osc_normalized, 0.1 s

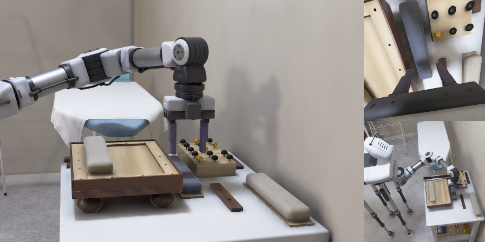R 739 -142 95, 0 0 -100, 100 1 0, 60. Base. Camera 464 -1185 384, 24 95 -20, 97 -24 2

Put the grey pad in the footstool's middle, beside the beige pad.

[-0.001, -0.025, -0.025, -0.004, 0.070, -0.014, -0.10, 0.000, 0.000, 0.000]
